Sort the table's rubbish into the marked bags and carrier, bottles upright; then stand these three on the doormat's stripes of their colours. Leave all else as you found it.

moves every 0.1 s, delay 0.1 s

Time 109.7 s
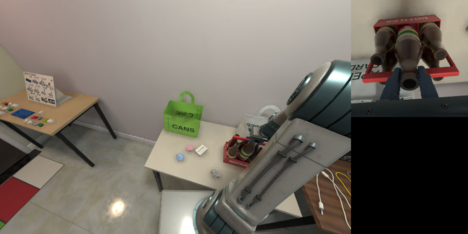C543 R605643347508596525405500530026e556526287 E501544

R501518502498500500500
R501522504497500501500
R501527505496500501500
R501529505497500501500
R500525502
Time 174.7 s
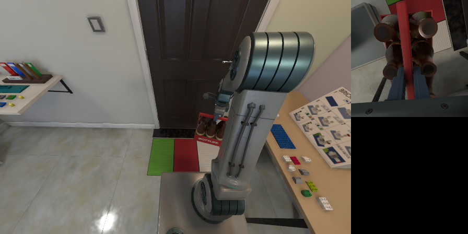C549 R556641366501600500529500596011e534526302 E500550

R500517500e500521497
R500517499e500521497
R500517499e500521497
R500514499e499520495
R500507500e499516493
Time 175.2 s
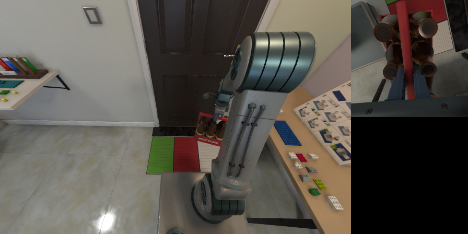C549 R556641366501600500529500596011e534526302 E500550

hold
hold
hold
hold
hold
R497507502500504500500
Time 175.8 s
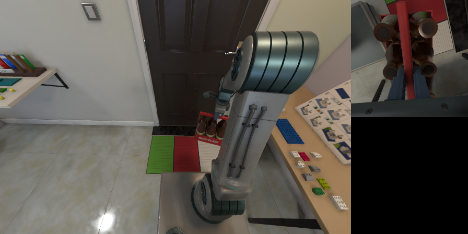C549 R556639366501600500529500596011e534525301 E500550

R493519505500508500500
R489532508500513500500
R487538510499515500500
R485544511499517500500
R484547512499518499500
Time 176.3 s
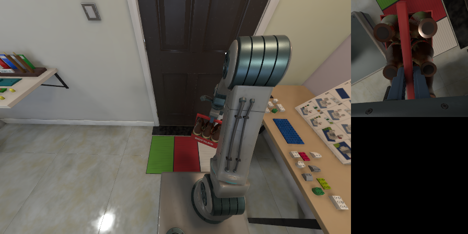C549 R551655370500600500547500588011e532533316 E500550

R484547512499518499500
R485546512499518500500
R485546512499518500500
R485545511500519499500
R484545512500519499500
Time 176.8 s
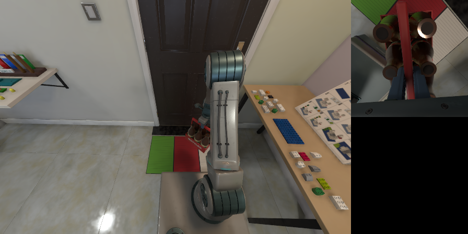C549 R543681377500600500573500568011e526549336 E500550

R484546512499519500500
R485546513499519500500
R485546512499519500500
R486543512500518499500
R486542511500517499500
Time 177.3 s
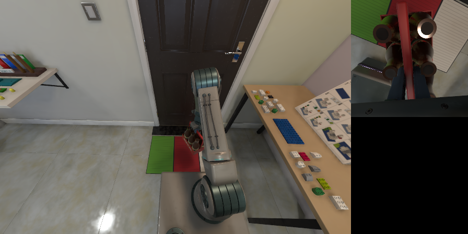C549 R535707384500600499592500539011e520571351 E500550

R486542511500517499500
R486546511499517500500
R488548510499516500500e491551514
R490549508499514500500
R494549505500510500500
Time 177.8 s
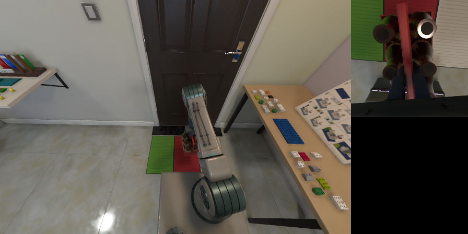C549 R528733389500600499599500510011e515597358 E500550

R497550503500506500500
R500551501500503499500
R500551499499502499500
R500549499499502500500
R501547499499502500500
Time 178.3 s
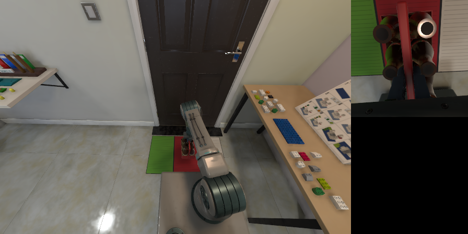C549 R527762391500600499600500501011e515625359 E500550

R502540500500502500500
R501534500
R500528500
R500526500500500499500
R501522500
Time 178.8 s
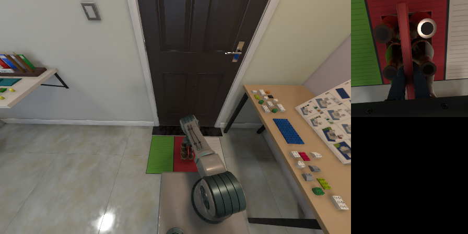C549 R527783390499600499600501498011e515647354 E500550

R500516500
R501507500
hold
R500495501
hold
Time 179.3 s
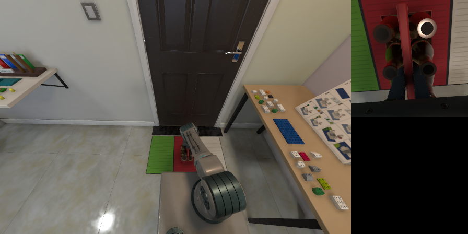C549 R527791390500600499600500498011e515655351 E500550

hold
R500497501
R500499501
R501501501
R501502500
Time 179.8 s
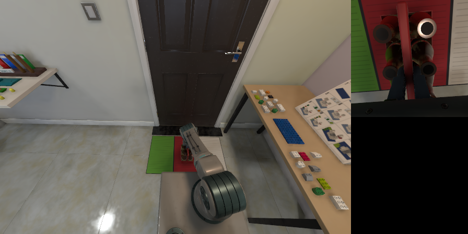C549 R527792391500600499600500498011e516656350 E500550

R501502500
R499501500
R500501501
R500502500
R500502500
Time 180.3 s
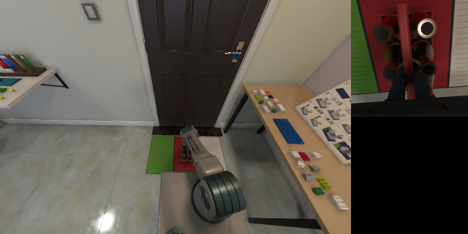C549 R527795391500600499600500498011e516661348 E500550

R500501501
R500501501
R500501500
R500501500
R500495500
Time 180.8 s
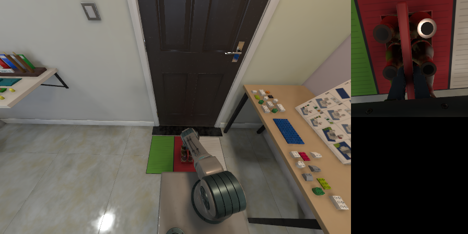C549 R527797391500600499600500498011e517664346 E500550

hold
hold
hold
hold
hold
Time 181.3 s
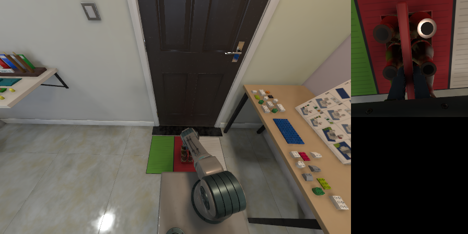C549 R527797390500600499600500498011e517663346 E500550

R499500501500500501528
hold
hold
hold
hold
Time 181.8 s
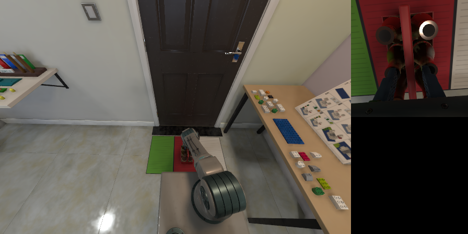C549 R527797391499600499600501498039e517664347 E500550

R500500499
R501494499
R501481500
R500469501
R499463500500499500500
R500461499500494500500
